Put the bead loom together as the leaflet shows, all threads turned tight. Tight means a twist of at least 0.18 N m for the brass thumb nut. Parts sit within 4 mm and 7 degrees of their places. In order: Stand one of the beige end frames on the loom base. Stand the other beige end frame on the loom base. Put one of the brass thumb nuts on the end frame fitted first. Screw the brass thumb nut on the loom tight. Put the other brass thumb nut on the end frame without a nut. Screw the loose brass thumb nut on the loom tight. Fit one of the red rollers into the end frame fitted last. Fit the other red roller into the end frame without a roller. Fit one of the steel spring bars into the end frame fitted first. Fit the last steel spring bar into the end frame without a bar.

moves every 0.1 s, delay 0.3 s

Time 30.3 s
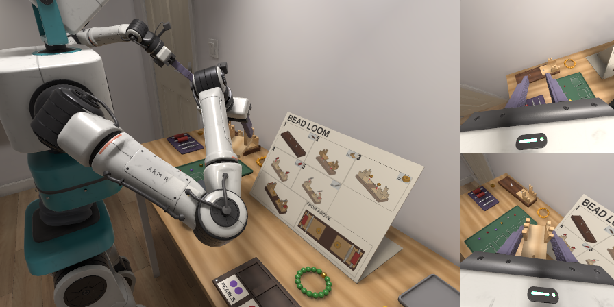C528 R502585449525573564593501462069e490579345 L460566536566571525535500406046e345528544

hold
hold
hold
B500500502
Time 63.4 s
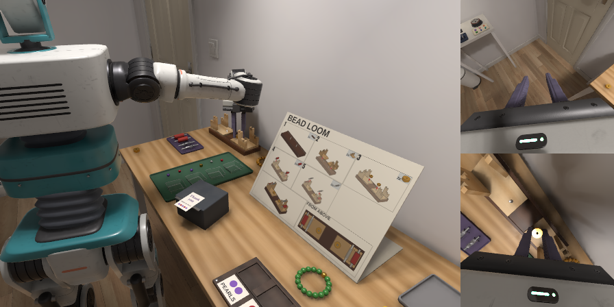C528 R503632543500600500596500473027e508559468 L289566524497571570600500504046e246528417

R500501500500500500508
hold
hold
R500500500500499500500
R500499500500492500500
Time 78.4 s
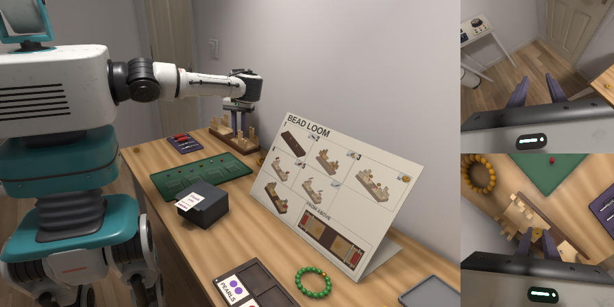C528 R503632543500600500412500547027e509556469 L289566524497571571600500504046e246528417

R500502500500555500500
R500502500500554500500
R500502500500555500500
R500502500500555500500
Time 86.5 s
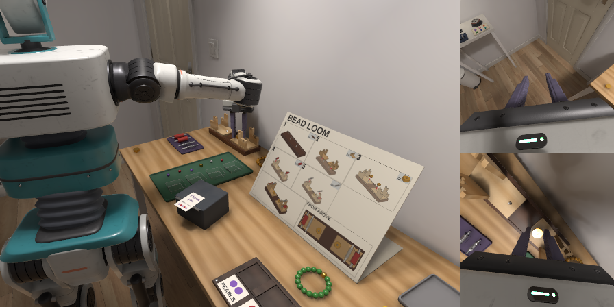C528 R503633543500600500596500471035e508559468 L289566524497571570600500504046e246528417

R500499500500467500500
R500499500500453500500
R500500500500447500500
R500500500500446500500
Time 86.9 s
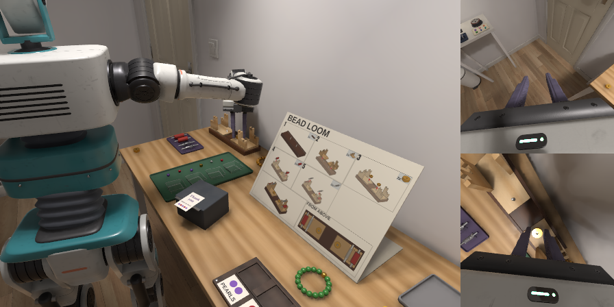C528 R503632543500600500600500491035e508558468 L289566524497571570600500504046e246528417

R500500500500446500500
R500500500500445500500
R500500500500445500500
R500500500500446500500
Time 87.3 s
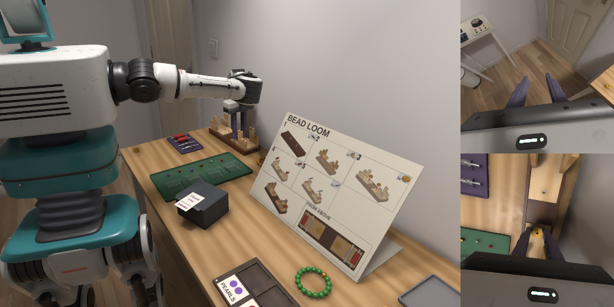C528 R503632543500600500576500564035e509558468 L289566524497571570600500504046e246528417

R500500500500446500500
R500500500500446500500
R500500500500446500500
R500500500500446500500
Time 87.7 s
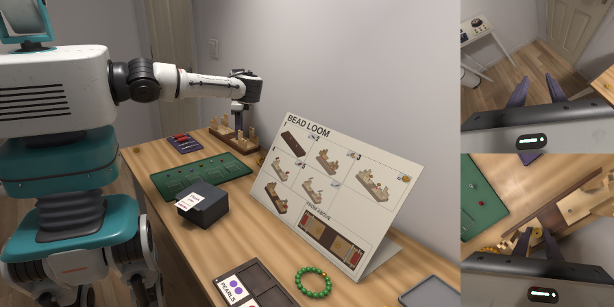C528 R503632543500600501504499600035e509557468 L289566524497571570600500504046e246528417

R500500500500446500500
R500500500500448499500
R500500500500462499500
R500500500500479500500
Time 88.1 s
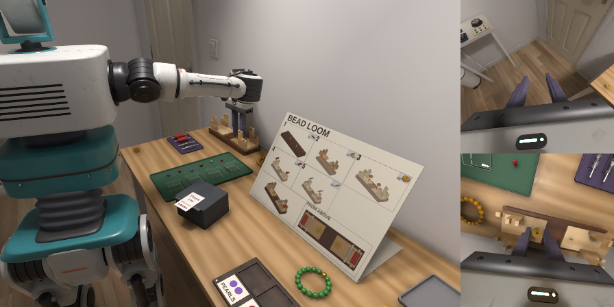C528 R503632543500600501430499571035e509556468 L289566524497571570600500504046e246528417

R500500500500491500500
hold
hold
R500500500500500500479
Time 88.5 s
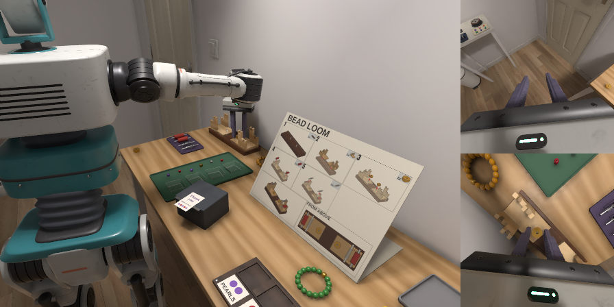C528 R503632543500600501405500530035e509556468 L289566524497571570600500504046e246528417

hold
hold
hold
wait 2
R500500500500501500500
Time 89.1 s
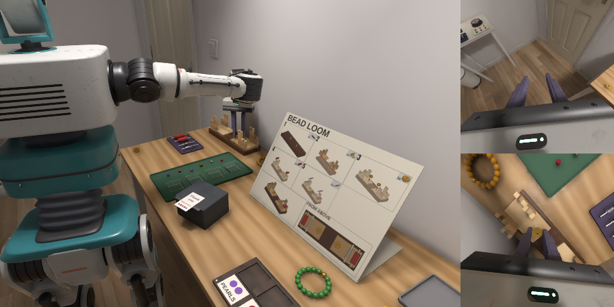C528 R503632543500600501404500529027e509556468 L289566524497571570600500504046e246528417

R500501500500508500500
R500501500500518500500
R500501500500534500500
R500501500500547500500
R500501500500553501500
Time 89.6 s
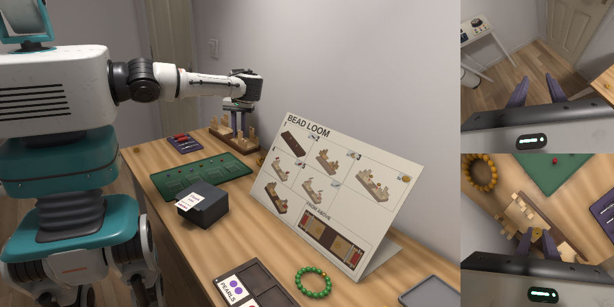C528 R503632543501600501407500537027e509556468 L289566524497571570600500504046e246528417

R500501500500554501500
R500501500500554500500
R500501500500554500500
R500501500501555500500
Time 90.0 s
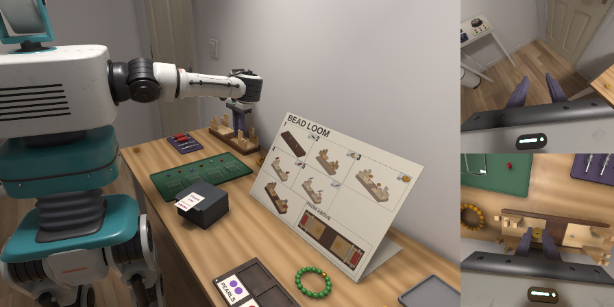C528 R503632543500600500454500589027e509556468 L289566524497571570600500504046e246528417

R500501500501555500500
R500501500500554500500
R500501500500554500500
R500501500501554500500
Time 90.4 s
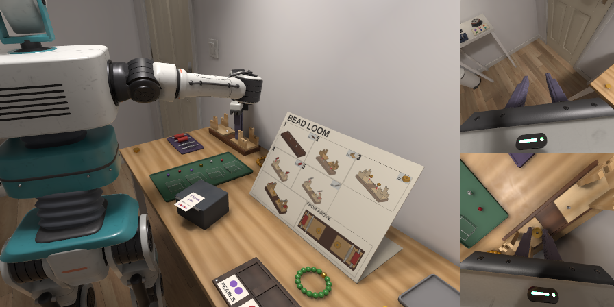C528 R503632543500600500534500594027e509557468 L289566524497571570600500504046e246528417

R500501500501554500500
R500501500500554500500e499505499
R500501500500552500500
R500501500500538500500
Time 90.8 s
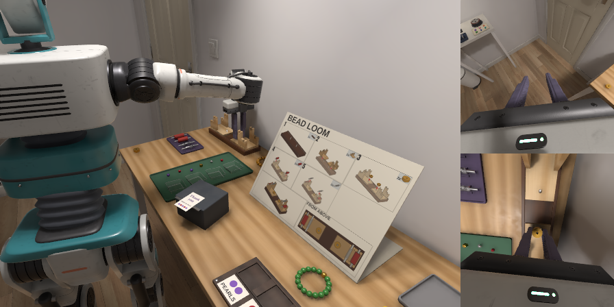C528 R503632543500600501592499540027e509557468 L289566524497571570600500504046e246528417

R500501500500522500500
R500501500500510500500
hold
hold
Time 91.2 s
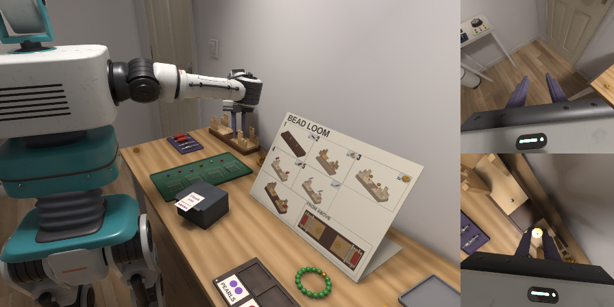C528 R503632543500600500597500476027e508558468 L289566524497571570600500504046e246528417

R500501500500499500510
R500501500500499500508
hold
hold
R500499500500499500500
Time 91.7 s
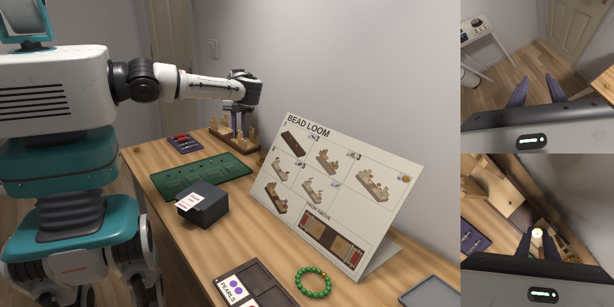C528 R503632543500600500596500471027e508558468 L289566524497571570600500504046e246528417

R500499500500492500500
R500499501500482500500
R500499501500466500500
R500499500500453500500
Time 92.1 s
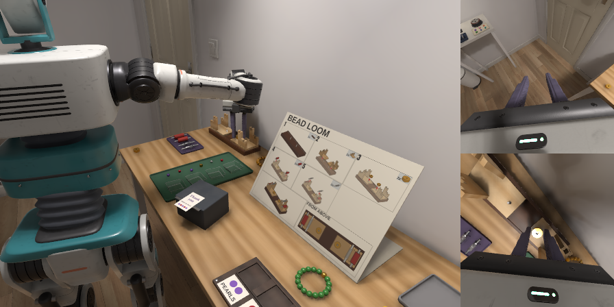C528 R503633543500600500596500471035e508558468 L289566524497571570600500504046e246528417

R500500500500447500500
R500500500500445500500
R501500500500445500500
R501500500500445500500
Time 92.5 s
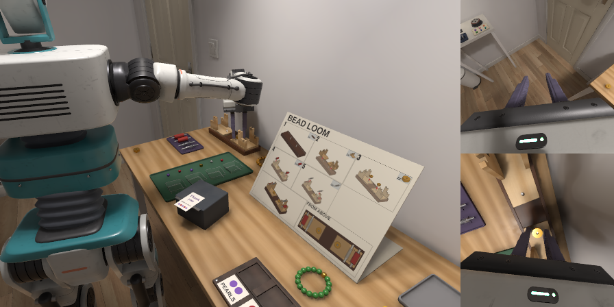C528 R503632543500600500598500519035e508558468 L289566524497571570600500504046e246528417

R500500500500446500500
R499500500500447500500
R499500500500452500500
R500500500500461500500
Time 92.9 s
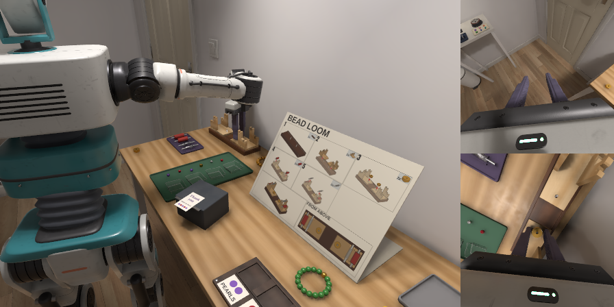C528 R503632543500600501552499585035e509557468 L289566524497571570600500504046e246528417

R500500500500478500500
R500500500500493500500
hold
R500500500500500500479
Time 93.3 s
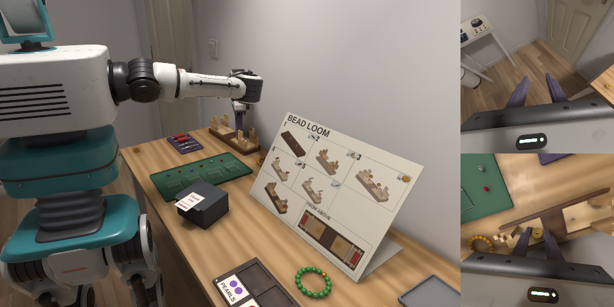C528 R503632543500600501484499599035e509556468 L289566524497571570600500504046e246528417

hold
hold
hold
hold
hold
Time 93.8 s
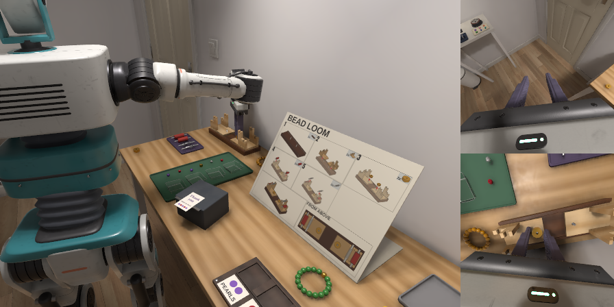C528 R503632543500600501477499597035e509556468 L289566524497571570600500504046e246528417

R500500500500501500500
R500502500500508500500
R500504500500518500500
R500504500500534500500
R500504500500548500500
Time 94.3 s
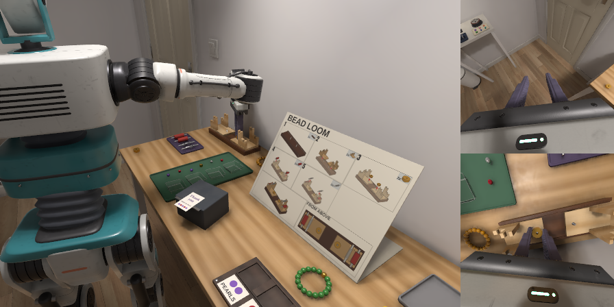C528 R503632543500600501479499598027e509556468 L289566524497571570600500504046e246528417

R500504500500554500500
R500504500500555500500
R500504500500555500500
R500504500500553500500
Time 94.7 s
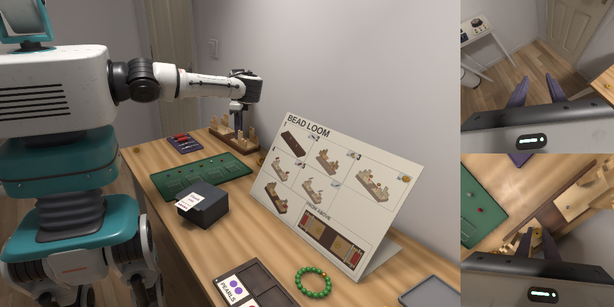C528 R503632543500600501535499594027e509557468 L289566523497571571600500504046e246528417

R500504500500544500500
R500504500500533500500
R500504500500519500500
hold
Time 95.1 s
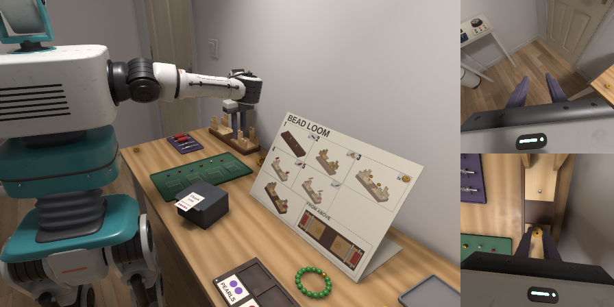C528 R503632543501600500591499541027e508557468 L289566523497571571600500504046e246528417

hold
R500504499500507500500
R500504499500511500500
R500504499500508500500
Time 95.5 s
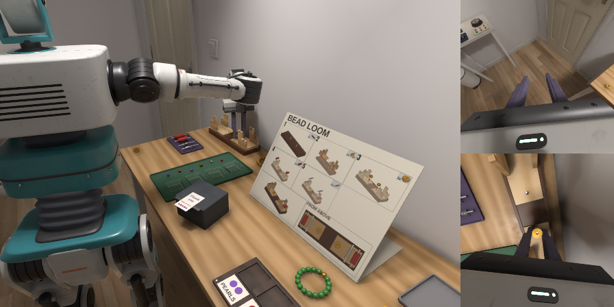C528 R503632543501600501598499520027e508558468 L289566523497571571600500504046e246528417

hold
hold
R500503499499510500500
R500503499499518501500
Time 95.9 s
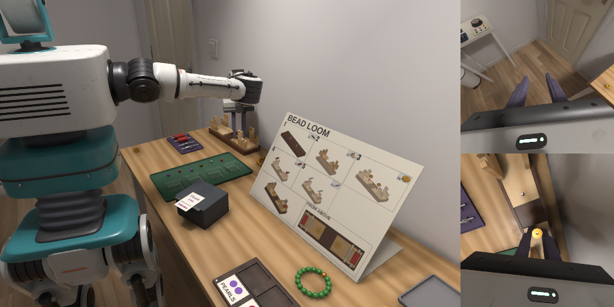C528 R503633543501600501600499509026e509557468 L289566523497571571600500504046e246528417

R500503499500514500500
R500503499500506500500
hold
hold
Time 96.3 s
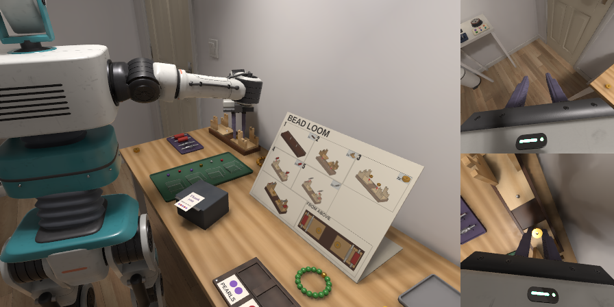C528 R503633543500600501600500495026e508558468 L289566524497571570600500504046e246528417

R500501499
R500499499499502500510
hold
R500499500500501500500
hold
R500498500
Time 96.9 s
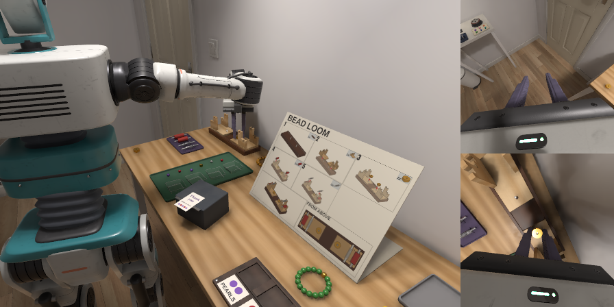C528 R503633543501600501600499492026e509557468 L289566524497571570600500504046e246528417

R500496500
R500492500
R500487500
R500484500
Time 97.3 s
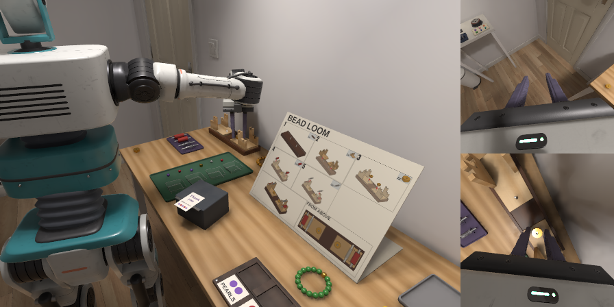C528 R503632543501600501600499492036e509557468 L289566524497571570600500504046e246528417

R500486500
R500490500
R500495500
hold
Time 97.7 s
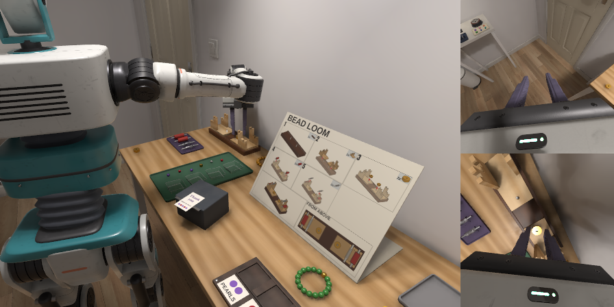C528 R503627543501600501600499491036e509555468 L289566524497571570600500504046e246528417

hold
R494499499500499500500
R487498499500497500500
R478496498500495500500
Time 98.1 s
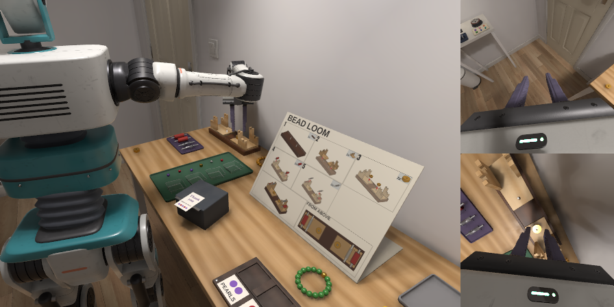C528 R503624543501600501600499491036e509555468 L289566524497571570600500504046e246528417

R467494497500493500503
R458492496500491500500
R452491495499490500500
R449491495499490501500e490517512
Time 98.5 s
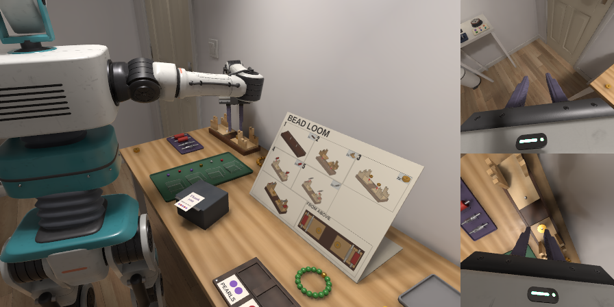C528 R498623543501600501600499496036e509555468 L289566524497571570600500504046e246528417

R448491495500489501500
R448492495500489500500
R448491495500489500500
R448491495499489501500e483508523
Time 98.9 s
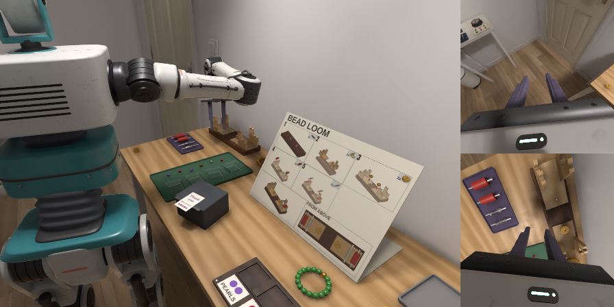C528 R477619540501600501599499510039e507559471 L289566524497571570600500504046e246528417

R449490496499489501500e483498526
R449490495500490500500e482493527
R448491495500490500500e480492527
R448492495500489501500e477490528
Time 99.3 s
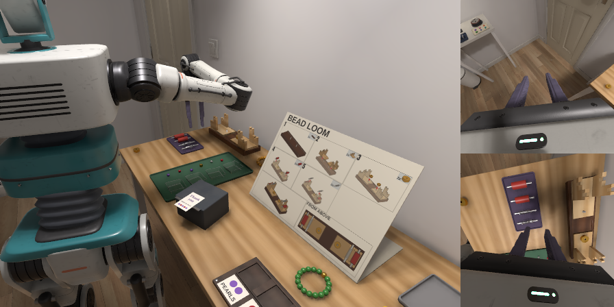C528 R454616538500600501596499527039e500565480 L289566524497571570600500504046e246528417

R448492495499489501500e474490528
R448494495499489501500e471492527
R448497495500489501500e470491525
R450504496500489501500e468496522
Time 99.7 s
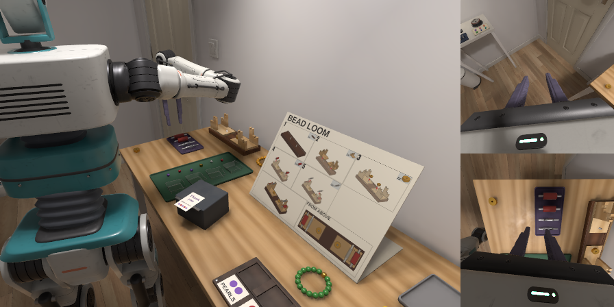C528 R432612535501600501591499542039e490562492 L289566524497571570600500504046e246528417

R452510496500489500500
R457520496500489500500
R463527496500490501500
R473531497500491501500
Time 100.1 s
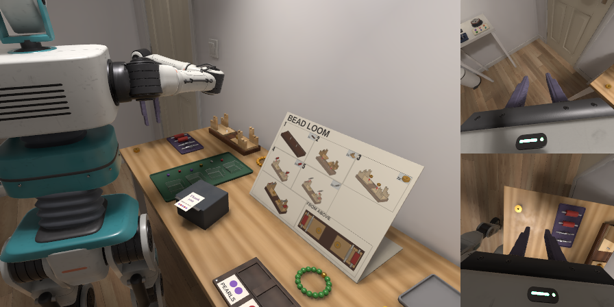C528 R409611533500600500582500557039e476558504 L289566524497571570600500504046e246528417

R482530498501492501500
R490523500501495501500
R496515500500497500500
R499507500500498500500
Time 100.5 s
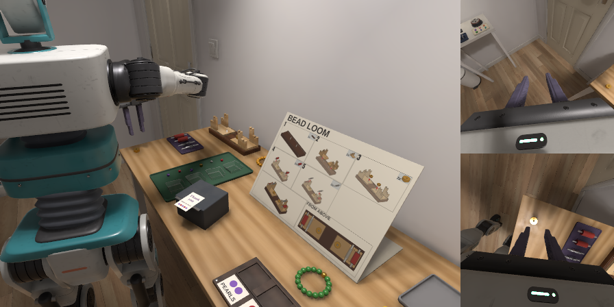C528 R393621531501600500572500569039e463564508 L289566524497571570600500504046e246528417

hold
hold
hold
R499504500
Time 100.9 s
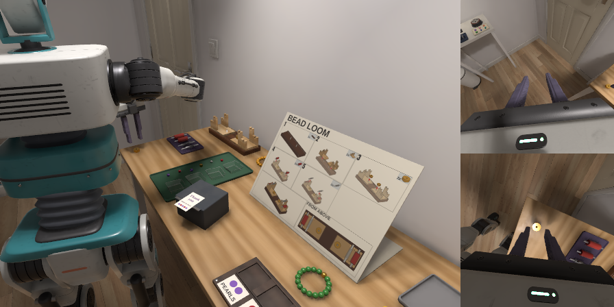C528 R390629531501600500568500573039e461567508 L289566524497571570600500504046e246528417

R499509500
R499515500
R499519500500501501500
R499520500
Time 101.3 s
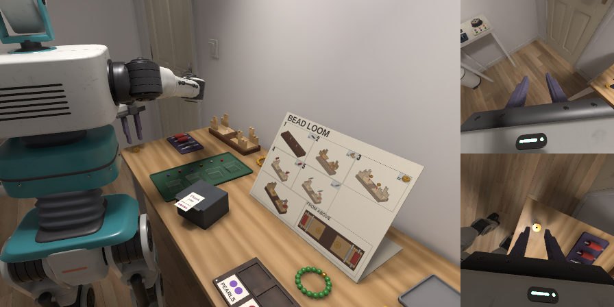C528 R390630531500600500568500573039e461567508 L289566524497571570600500504046e246528417

R500518500500500500500
R499512500
R500507500
R500503500
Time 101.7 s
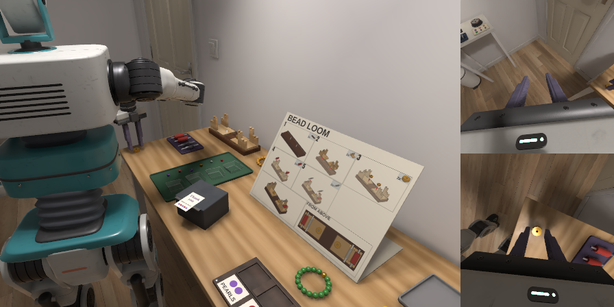C528 R389638531500600500569500573039e461570507 L289566524497571570600500504046e246528417

hold
hold
R500500500500500500475
hold
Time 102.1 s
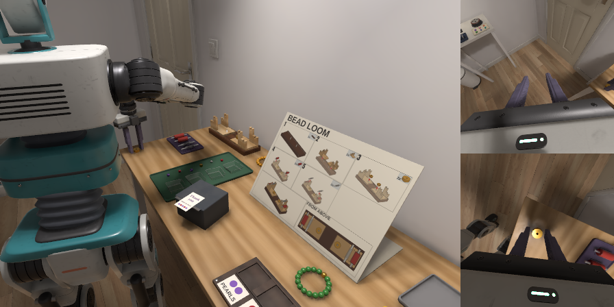C528 R389641531500600500568500573039e460572506 L289566524497571570600500504046e246528417

hold
hold
hold
hold
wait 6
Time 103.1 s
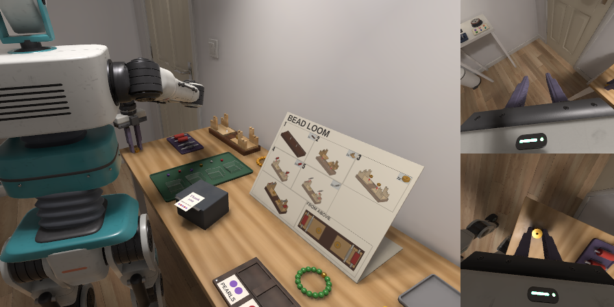C528 R389641531500600500568500573027e460572506 L289566524497571570600500504046e246528417

R501496500
R504491499500499500500
R510484499500498500500
R519479498500496500500
R531476497500494500500
R540476496499492500500
R546479496499491500500
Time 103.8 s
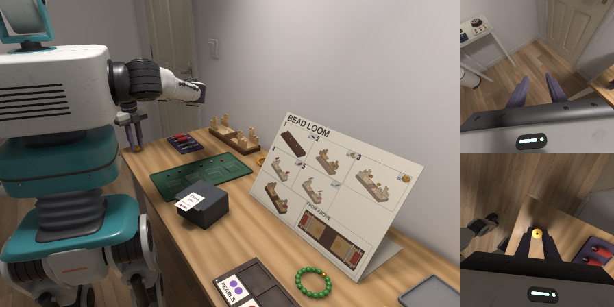C528 R391637531500600500567500574027e462570506 L289566524497571570600500504046e246528417

R550483498499491500500
R552486501499491499500
R553488505500491499500
R552488510500491500500
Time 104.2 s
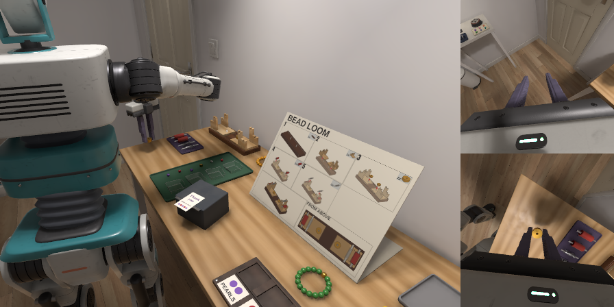C528 R408627530499600500558500581027e478564501 L289566524497571571600500504046e246528417

R551489513499491500500
R550490517500491499500
R549490521500490499500
R548490523500490500500
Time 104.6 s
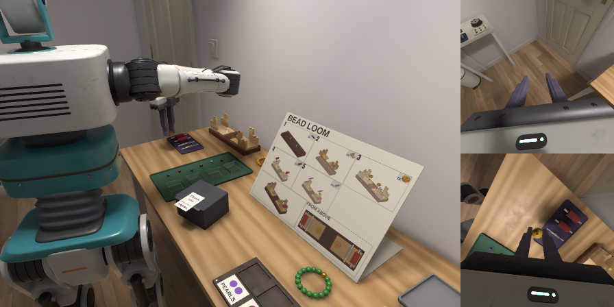C528 R431621532499600500546500589027e494557490 L289566524497571571600500504046e246528417

R548491525500491500500
R548493526501491499500
R547494527501490499500
R546498528501490499500
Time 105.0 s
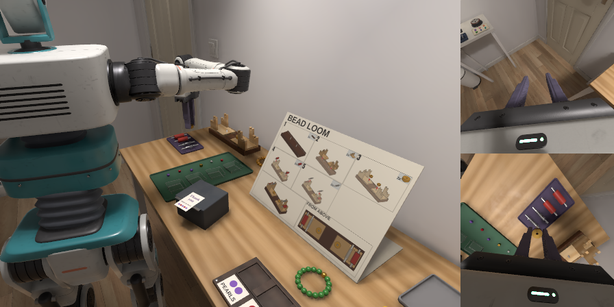C528 R453617541499600499533501594027e501552483 L289566524497571570600500504046e246528417

R545503528500491499500
R541511526500491499500
R535518522501491499500
R526523517501492499500
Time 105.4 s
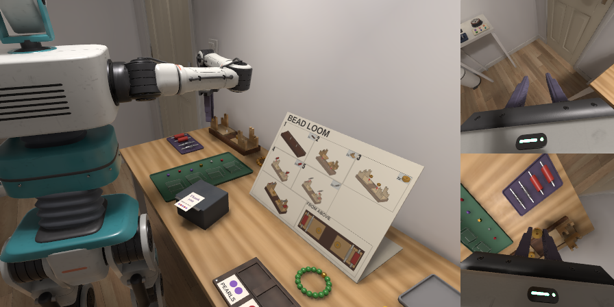C528 R474614553499600500519500598027e501551483 L289566524497571571600500504046e246528417

R518524512501494499500
R509519506
R503512502
R501505501500499500500
